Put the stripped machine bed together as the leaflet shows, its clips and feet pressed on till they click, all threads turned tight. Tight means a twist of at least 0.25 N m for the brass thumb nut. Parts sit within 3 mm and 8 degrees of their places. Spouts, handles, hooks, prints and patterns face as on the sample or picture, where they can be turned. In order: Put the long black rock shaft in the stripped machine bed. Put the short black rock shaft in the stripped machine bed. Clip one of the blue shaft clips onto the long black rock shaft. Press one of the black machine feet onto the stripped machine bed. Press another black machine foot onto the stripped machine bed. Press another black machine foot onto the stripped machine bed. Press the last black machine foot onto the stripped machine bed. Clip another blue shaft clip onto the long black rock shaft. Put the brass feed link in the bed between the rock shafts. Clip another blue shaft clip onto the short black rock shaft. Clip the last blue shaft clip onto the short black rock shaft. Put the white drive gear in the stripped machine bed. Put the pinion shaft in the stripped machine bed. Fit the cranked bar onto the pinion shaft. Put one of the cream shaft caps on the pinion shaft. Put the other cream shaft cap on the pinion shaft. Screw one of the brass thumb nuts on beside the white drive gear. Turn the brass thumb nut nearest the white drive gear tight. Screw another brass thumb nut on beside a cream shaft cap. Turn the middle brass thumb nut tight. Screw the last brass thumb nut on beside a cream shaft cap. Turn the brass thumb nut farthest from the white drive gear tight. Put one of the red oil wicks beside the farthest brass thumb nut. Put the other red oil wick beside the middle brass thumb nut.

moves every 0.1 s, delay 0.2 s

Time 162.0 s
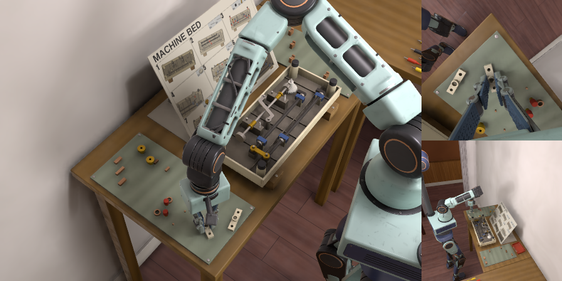C553 R499770389500600500409500458014e543652448

R500497500
R500491500500499500500
R502482504500498500500e511492505
R505472511500496500500e521486509
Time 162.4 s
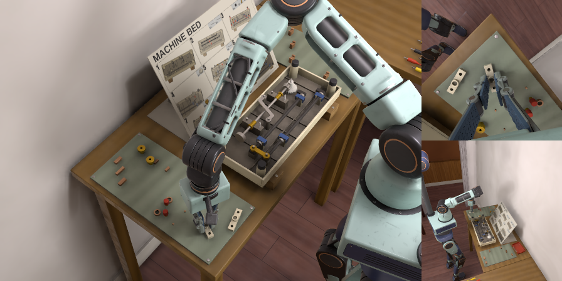C553 R499769389500600500409500458014e543651448

R509468521500494500500e531481512
R514469531500493500500e540482516
R518473538500492499500e546485518
R520478541500492499500e547489517
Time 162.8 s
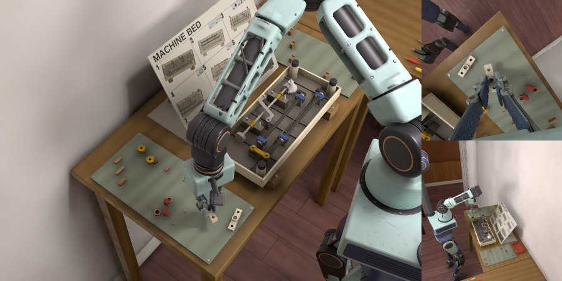C553 R503756398499600500413499450014e557643453

R520481543500492499500e548492516
R521484544500493499500e547495513
R521486545501493499500e546498511
R521488545501492500500e545500509
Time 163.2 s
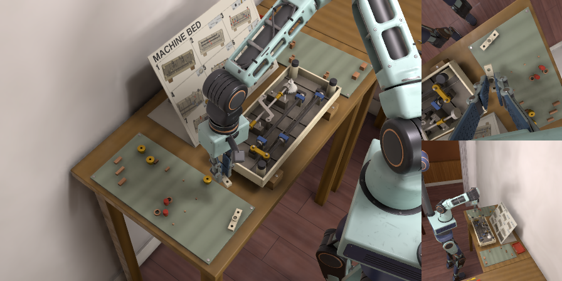C553 R511747416500600499420499440014e578639461

R521490545500492500500e543501506
R521491545501493499500e541503505
R522494545501493499500e538506504
R521497546501492499500e535507503
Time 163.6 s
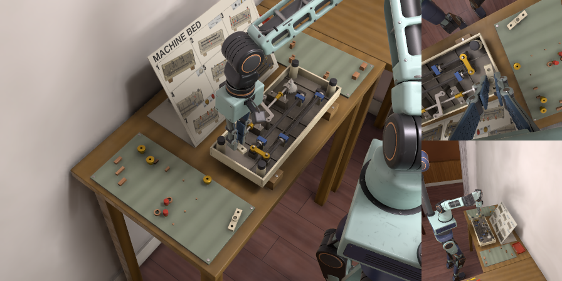C553 R519742434499600499427499432014e593640464

R520502544500492500500e531510503
R518509538500493500500e523512503
R513514527501495500500e514511503
R506514514501497500500e504508503
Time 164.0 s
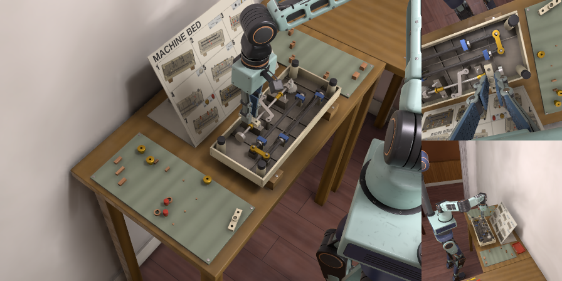C553 R529743455500600498436499423014e612645466

R502511504e498504502
R500506500501499500500e497502501
R500503500e498502501
hold
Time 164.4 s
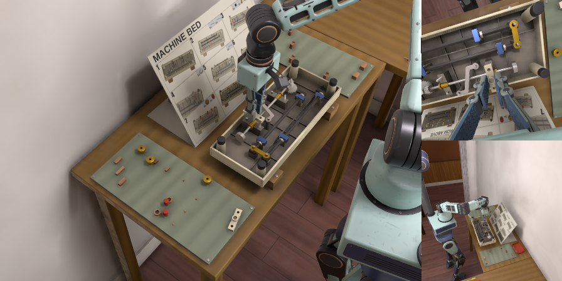C553 R531747459500600499438499421014e613647467

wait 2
R500501500
R500503500500501500500
R500504500
R499504499
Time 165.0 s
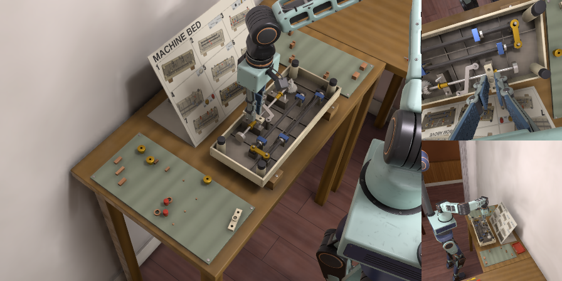C553 R531748459500600500438500421014e613648467

R500507499
R500511500
R500513500
R500512500
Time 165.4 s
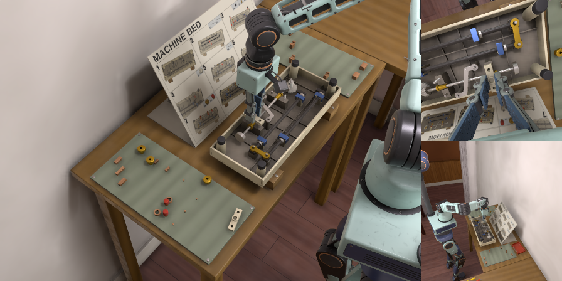C553 R531751459500600500438500422014e612649468

R500507500
hold
hold
R500502500500500500510
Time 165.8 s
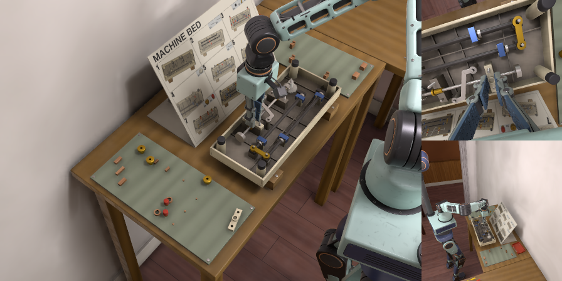C553 R531754459500600500438499422014e611650469

R500502500500500500508
Re500503501
hold
R500499501
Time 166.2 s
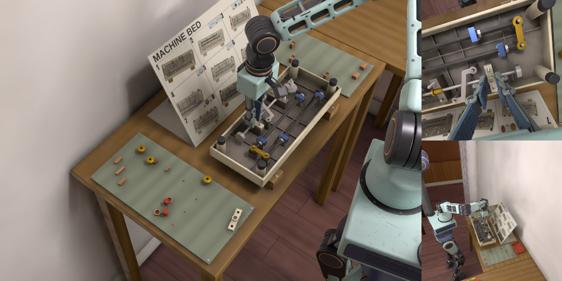C553 R531754459499600499438499422021e611651469

R500492501500501500500
R498483495501505500500
R497476486501512500500e498483492
R494477476500517500500e494482492
